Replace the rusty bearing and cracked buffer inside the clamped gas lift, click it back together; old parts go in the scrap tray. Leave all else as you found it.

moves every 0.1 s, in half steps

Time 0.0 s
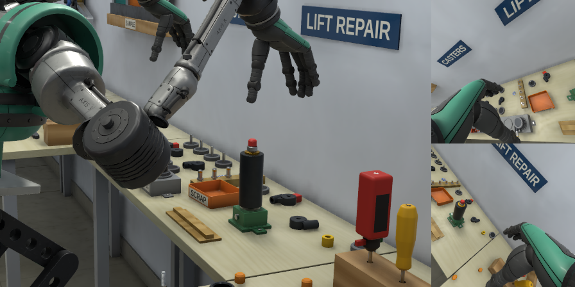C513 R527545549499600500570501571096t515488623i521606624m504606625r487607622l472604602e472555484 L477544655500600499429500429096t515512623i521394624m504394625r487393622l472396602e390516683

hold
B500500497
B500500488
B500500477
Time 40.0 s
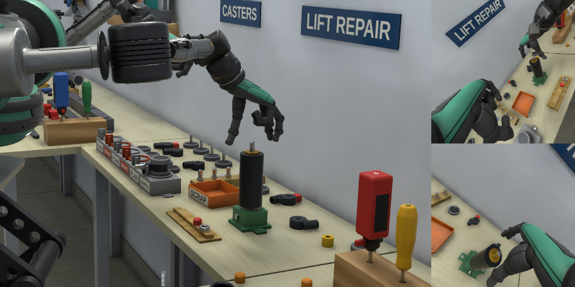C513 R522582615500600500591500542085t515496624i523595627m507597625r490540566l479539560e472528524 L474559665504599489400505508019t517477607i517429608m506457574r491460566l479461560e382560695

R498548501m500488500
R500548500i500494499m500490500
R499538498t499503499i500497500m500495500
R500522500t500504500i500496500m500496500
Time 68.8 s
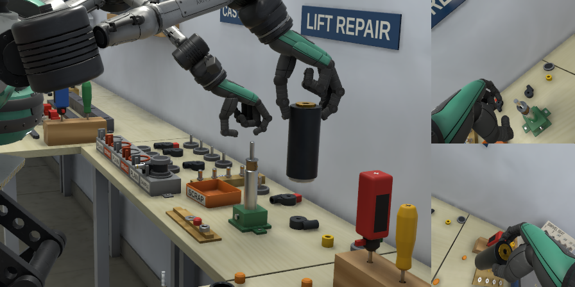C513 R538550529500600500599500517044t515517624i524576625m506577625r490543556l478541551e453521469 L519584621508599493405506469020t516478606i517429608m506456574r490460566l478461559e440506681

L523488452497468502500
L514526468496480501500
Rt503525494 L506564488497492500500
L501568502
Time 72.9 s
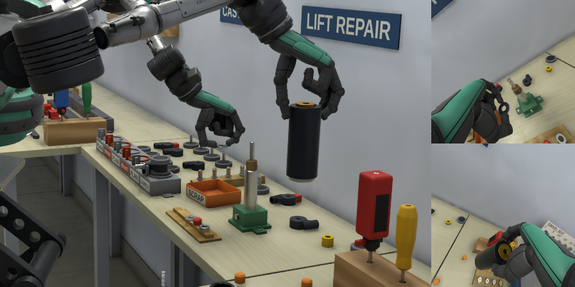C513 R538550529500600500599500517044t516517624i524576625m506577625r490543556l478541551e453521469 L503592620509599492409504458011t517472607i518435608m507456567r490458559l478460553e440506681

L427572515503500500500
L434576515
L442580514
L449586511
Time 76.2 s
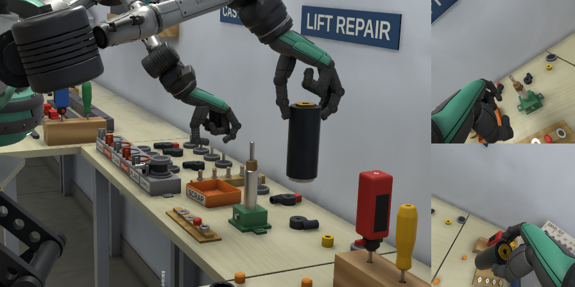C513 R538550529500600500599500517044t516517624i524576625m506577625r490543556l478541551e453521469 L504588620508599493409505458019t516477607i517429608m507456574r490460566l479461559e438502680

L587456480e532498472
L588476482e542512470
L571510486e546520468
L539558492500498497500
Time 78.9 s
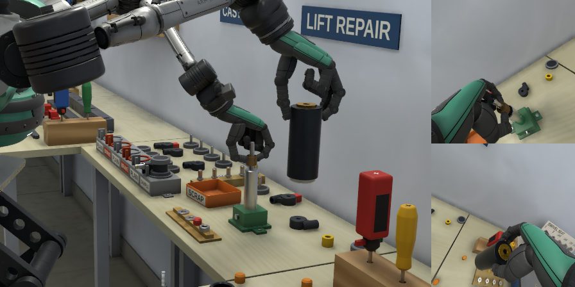C513 R538550529500600500599500517044t516517624i524576625m506577625r490543556l478541551e453521469 L521596616508599493410504457009t517470607i518437609m507456566r490460559l479460554e451508670

L497440500
L496438501m500499497r500499498l500499498
L496438501
L496440498
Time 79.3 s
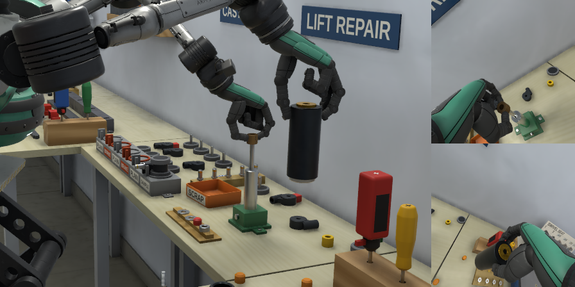C513 R538550529500600500599500517044t516517624i524576625m506577625r490543556l478541551e453521469 L521584616508599493410505457009t518470607i518437609m507455563r490459557l478459551e447503672

L493448505500504500500i505522485r500499499e479498519
L491472521502514499500
L488500538502524496500
L486522546501530494500r499499499
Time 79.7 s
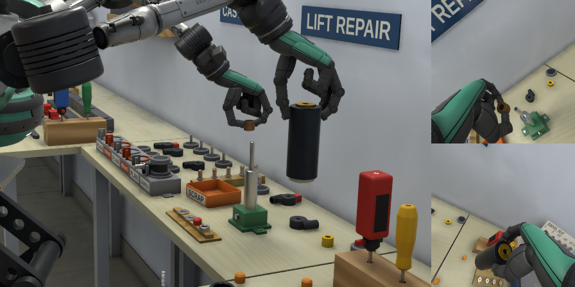C513 R538550529500600500599500517044t516517624i524576625m506577625r490543556l478541551e453521469 L520580621510599493405507469009t518471607i518437609m507455563r490458556l478459551e441504679

L482534547503534493500
L482538547504534495500
L482538547504534495500
L483540549503534493500
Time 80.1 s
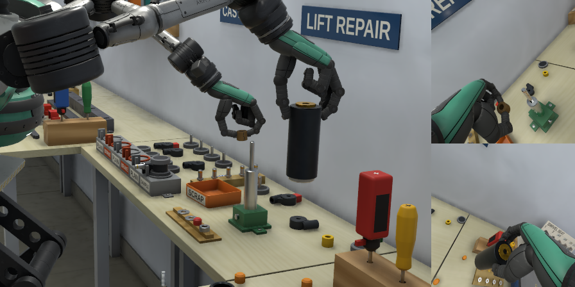C513 R538550529500600500599500517044t516517624i524576625m506577625r490543556l478541551e453521469 L516588631512599492401511494009t518471607i518437609m507455563r490458556l478458551e430513690

L483540549503534493500
L481540550504534495500
L481538550504534495500
L483538549504536495500
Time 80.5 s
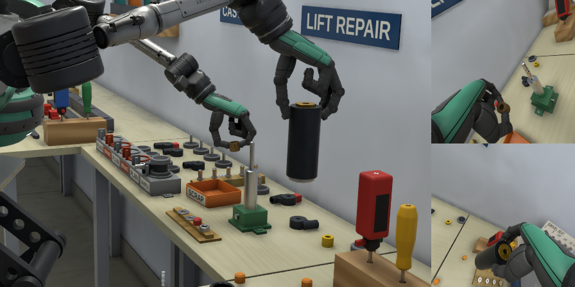C513 R538550529500600500599500517044t516517624i524576625m506577625r490543556l478541551e453521469 L513597642514599491403516520009t518471607i518437609m507455563r490458556l478458551e418522697

L484538546504536495500
L482536544502532496500e470524509
L483534542502530496500e477524506
L484534540503530493500
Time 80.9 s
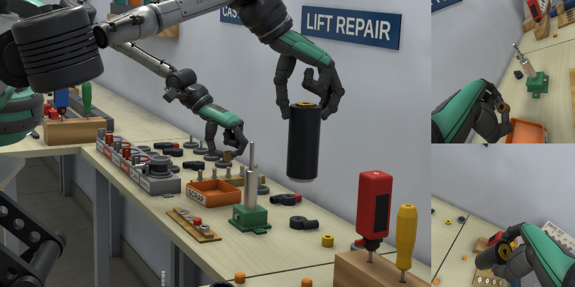C513 R538550529500600500599500517044t516517624i524576625m506577625r490543556l478541551e453521469 L510604651515598488411519542009t518471607i518437609m507455563r490458556l478458551e412527699

L487534536503530493500
L485542535502528496500
L487554536502528496500
L489556530501524494500
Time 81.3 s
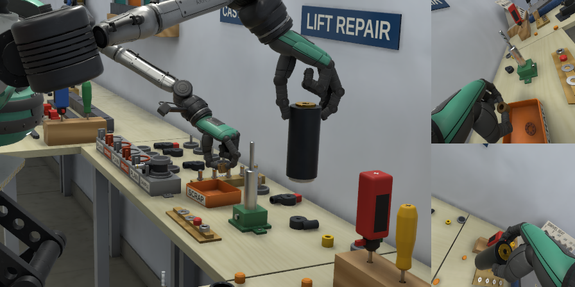C513 R538550529500600500599500517044t516517624i524576625m506577625r490543556l478541551e453521469 L507615659516598487422521559009t518471607i518437609m507455563r490458556l478458551e410533700

L494544516501514494500
L498528504500506497500
L499512498
hold
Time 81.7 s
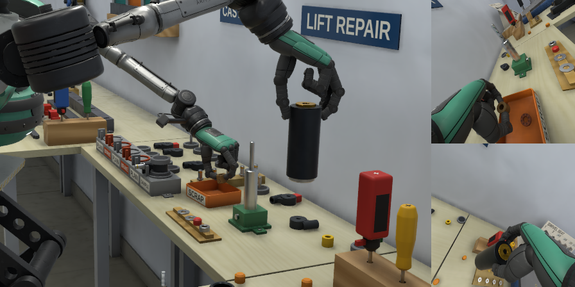C513 R538550529500600500599500517044t516517624i524576625m506577625r490543556l478541551e453521469 L507621661517598486425522562009t518471607i518437609m507455563r490458556l478458551e413534700

hold
L495516506
Rt500524494 L491534511500498500500
L493538507
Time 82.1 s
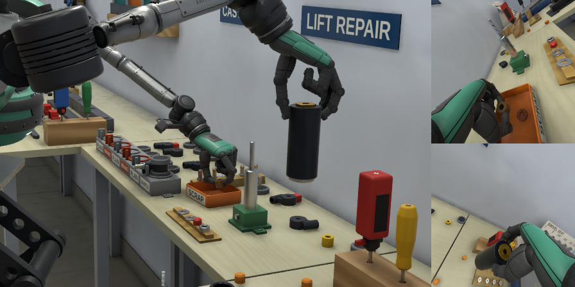C513 R538550529500600500599500517044t515517624i524576625m506577625r490543556l478541551e453521469 L506625662517598487424522562009t518471607i518437609m507455563r490458556l478458551e414535699

L497526502
hold
hold
hold
L498500501
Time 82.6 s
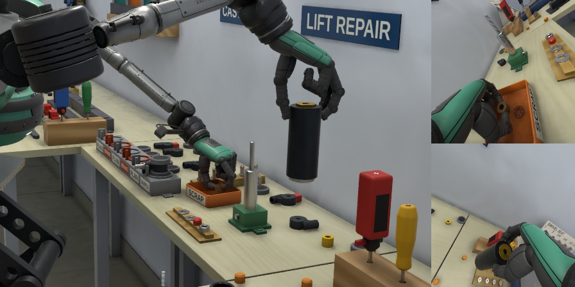C513 R538550529500600500599500517044t515517624i524576625m506577625r490543556l478541551e453521469 L506628662517598487424522562009t518471607i518437609m507455563r490458556l478458551e416535699

hold
hold
L499504498503498500500
L497508500504494502500
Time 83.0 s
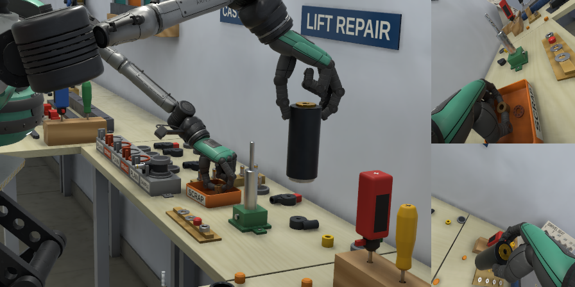C513 R538550529500600500599500517044t515517624i524576625m506577625r490543556l478541551e453521469 L506628662517598488424521562009t518471607i518437609m507455563r490458556l478458551e416535699

L496508498504492502500
L498508497506494501500
hold
hold
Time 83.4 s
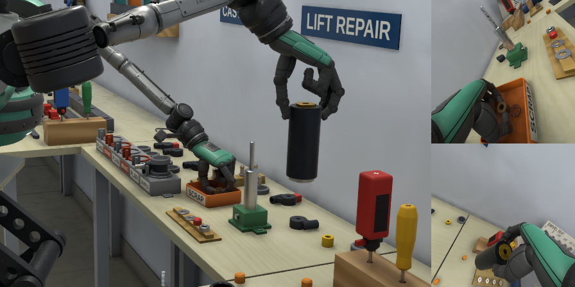C513 R538550529500600500599500517044t515517624i524576625m506577625r490543556l478541551e453521469 L505630662516598491421518559009t518471607i518437609m507455563r490458556l478458551e417534699

Rt502525494i498489498
hold
L498502501t500483491i503517490
Lt500494497i501506497
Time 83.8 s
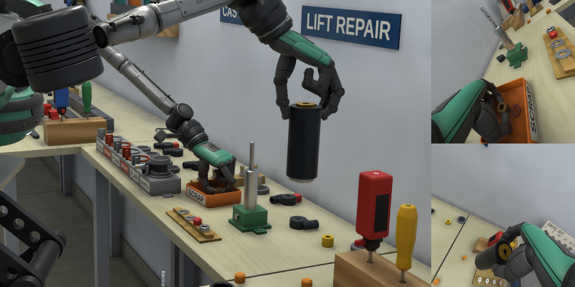C513 R538550529500600500599500517044t515517624i523576625m506577625r490543556l478541551e453521469 L505630662516598491421518559009t518470607i521437609m507455563r490458556l478458551e417535699

L500502500t501501500i498500500
Lt502502500i493498500
Lt502503500i498498500
Lt500503500i499498499
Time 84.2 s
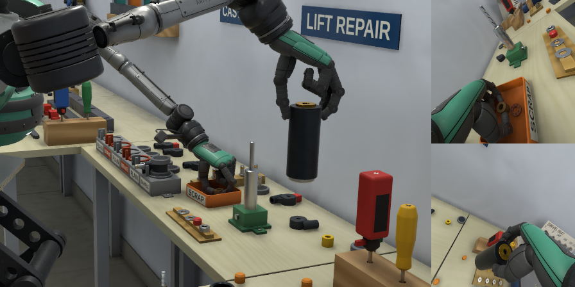C513 R538550529500600500599500517044t515517624i523576625m506577625r490543556l478541551e453521469 L505631662516598491421518559012t518472607i518435609m507455563r490458556l478458551e417535699

Lt500506500i499494499m500501502r500501501l500501501
Lt499503500i499496499m500501506r501503503l500501504
L498494501t499500499m500502507r500502506l500501503
L497478500500498500500m500501507l501501506
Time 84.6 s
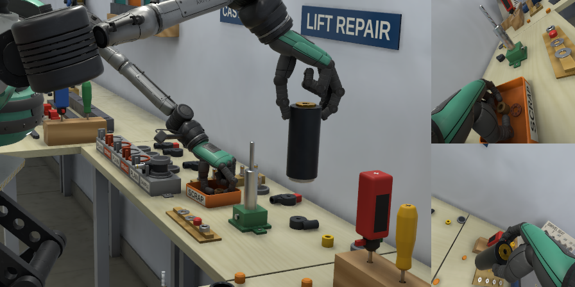C513 R538550529500600500599500517044t515517624i523576625m506577625r490543556l478541551e453521469 L505631662516598491421518559018t517476607i517431608m507456568r490460559l478460554e417535699

L497460500m500500506r500500503l501501504
L498444501500496500500r500500502l501501504
Re502498499 L498434501500494500500r500500502l500500502e469478505
Re502498499 L499434498500490500500r500500502e471474504
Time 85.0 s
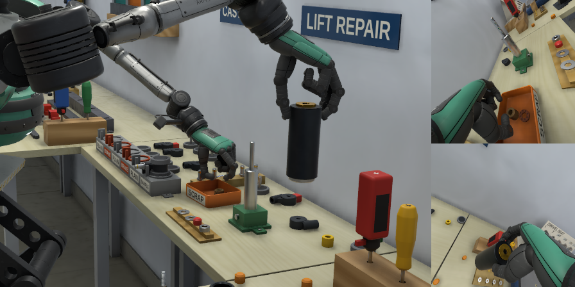C513 R538550529500600500599500517044t515517624i523576625m506577625r490543556l478541551e453521469 L505620662517598492420519557016t517475606i517431608m507456574r490460563l479461559e412530700

L500440497500488500500r500500502l500500501e483458497
L500446500500486500500i500501500r500500502e497442492
L498458501500488503500e505444489
L498470501501490502500e503456490
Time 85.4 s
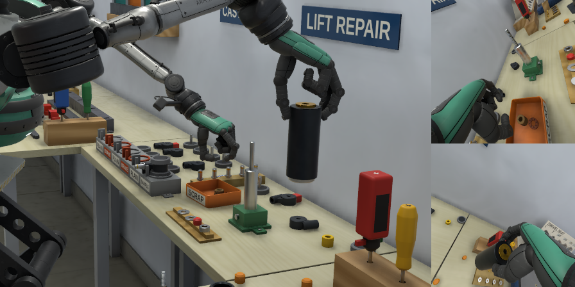C513 R538550529500600500599500517044t515517624i523576625m506577625r490543556l478541551e453521469 L505609662517598493415518549016t517475606i517431608m507456574r490460565l478461560e410519699

L498486501e505478494
Le503494498
hold
hold
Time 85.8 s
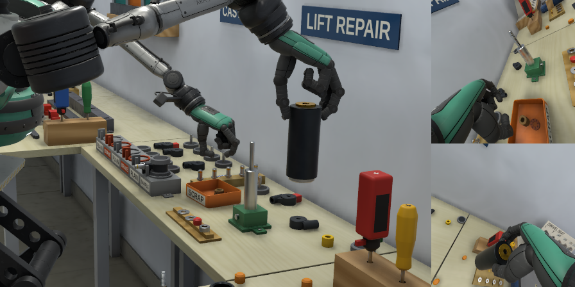C513 R538550529500600500599500517044t515517624i523576625m506577625r490543556l478541551e453521469 L505607662517598494414518547015t517475606i517432608m507456574r490460566l478461560e410516698

hold
hold
hold
Le486522508
hold
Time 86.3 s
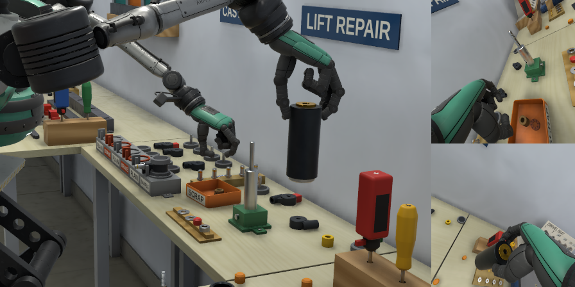C513 R538550529500600500599500517044t515517624i523576625m506577625r490543556l478541551e453521469 L505607662517598494414518547015t517475606i517432608m507456574r490460566l478461560e409518698

Le480532509
L498498501e480542509
Le479538508
Rt503525494 Le482534505
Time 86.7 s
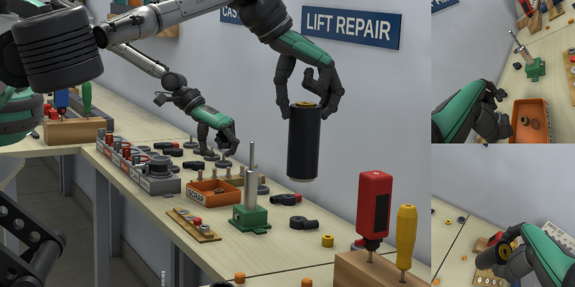C513 R538550529500600500599500517044t515517624i523576625m506577625r490543556l478541551e453521469 L505607662517598494414518547015t517475606i517432608m507456574r490460566l478461560e405526700

L498500501e485530503
Re500494500 Le490524503
hold
Re502498499 Le494516502
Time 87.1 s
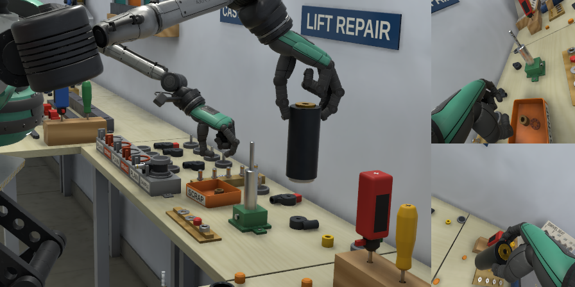C513 R538550529500600500599500517044t516517624i523576625m506576625r490543556l478541551e453521469 L505607662517598494414518547015t517475606i517432608m507456574r490460566l478461560e403531701

hold
hold
L500480500e493500500
L500458497e488494501
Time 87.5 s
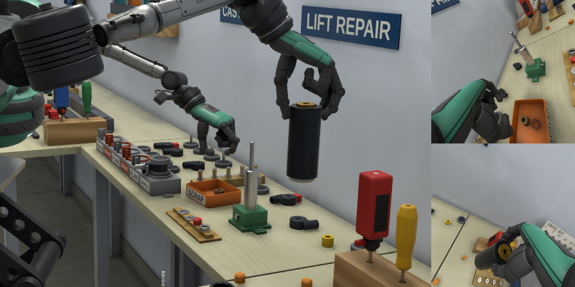C513 R538550529500600500599500517044t516517624i523576625m506576625r490543556l478541551e453521469 L506604662518598494414518547015t517475606i517432608m507456574r490460566l478461560e402533701

L506430488500496500500
L512418479498492504500
Rt500525494 L530414459498488504500
L544424442496482505500
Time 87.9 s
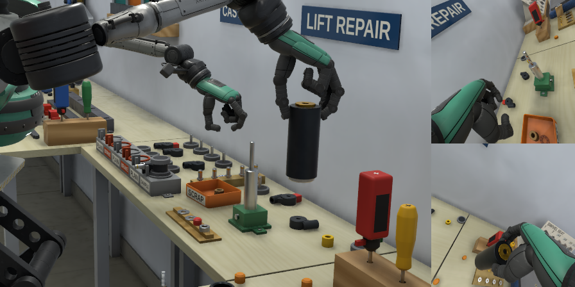C513 R538550529500600500599500517044t516517624i523576625m506576625r490543556l478541551e453520469 L510588655516599494410517541015t517475606i517432608m507456574r490460566l478461560e403533701

L555444429496476505500
L562464422496474505500
L568482415496472505500
L569494410496472508500
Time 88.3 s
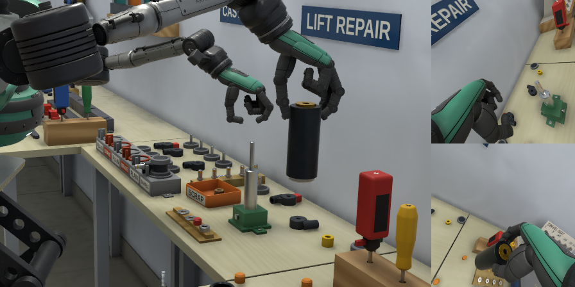C513 R538550529500600500599500517044t515517624i523576625m506577625r490543556l478541551e453520469 L524581638512599493403513522015t517475606i517432608m507456574r490460566l478461560e422555694

L567500408496472508500
L567502408497472507500e604530419
L566504409497472507500e596514415
L566506409496474505500
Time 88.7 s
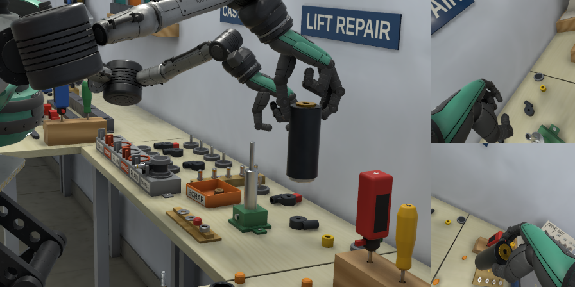C513 R538550529500600500599500517044t515517624i523576625m506577625r490543556l478541551e453520469 L538581618508599493400508501015t517475606i517432608m507456574r490460566l478461560e445563676

L567514411496474505500
L565522412497474507500
L562538417497474507500
L556556424496476505500
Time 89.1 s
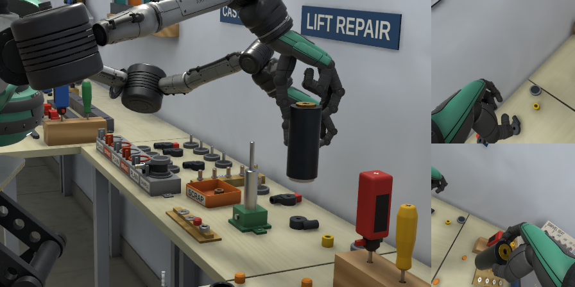C513 R538550529500600500599500517044t515517624i523576625m506577625r490543556l478541551e453520469 L552587599504600491402502482015t517475606i517432608m507456574r490460566l478461560e460563654

L548576437498480504500
L539592451500484503500e518502431
L526604467498490501500e507510451
L516610481497494500500e495522462
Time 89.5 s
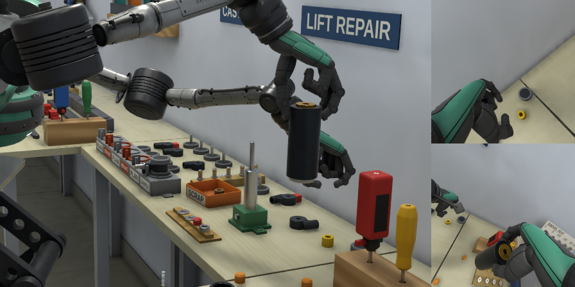C513 R538550529500600500599500517044t515517624i523576625m506577625r490543556l478541551e453520469 L560606589502599490404500472015t517475606i517432608m507456574r490460566l478461560e465563638

L507612493e489528471
L500604500e489528478
L497580502e491524484
L498552504e495514489
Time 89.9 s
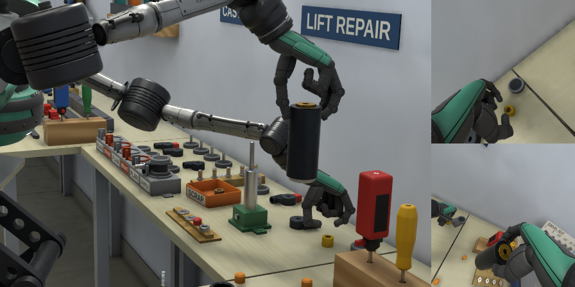C513 R538550529500600500599500517044t515517624i523576625m506577625r490543556l478541551e453520469 L560625588503599490404499471015t517475606i517432608m507456574r490460566l478461560e463568632

L497526502502500499500e497508495
L497508502
L498500501500500500500
hold
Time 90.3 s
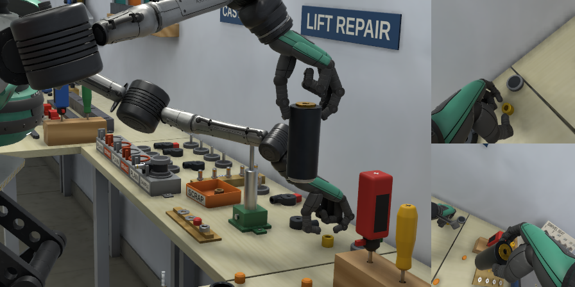C513 R538550529500600500599500517044t515517624i523576625m506577625r490543556l478541551e453520469 L560627589503599490404500471015t517475606i517432608m507456574r490460566l478461560e462569631

hold
L502510499
L503520498
L502522496
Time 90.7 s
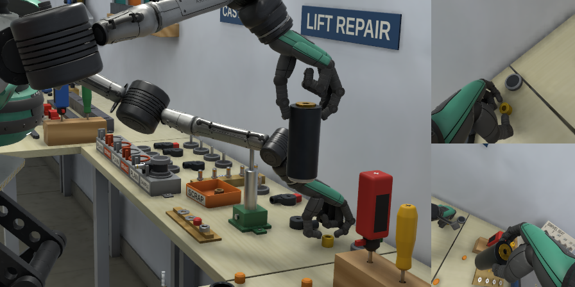C513 R538550529500600500599500517044t515517624i523576625m506577625r490543556l478541551e453520469 L561630588503599490404500471015t517475606i517432608m507456574r490460566l478461560e462569629

L500520497
hold
L498502501
hold
hold
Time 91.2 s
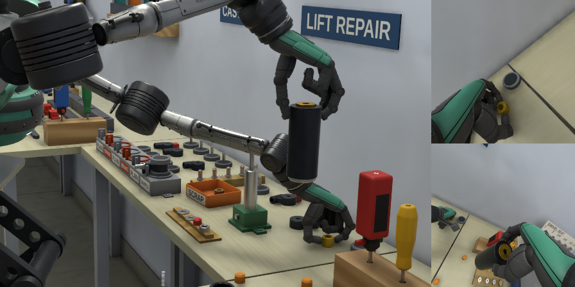C513 R538550529500600500599500517044t515517624i523576625m506577625r490543556l478541551e453520469 L561632588503599490404500471015t517475606i517432608m507456574r490460566l478461560e462569628

Lt500495501i500505500
hold
Li501505500
Lt500501499i500501499
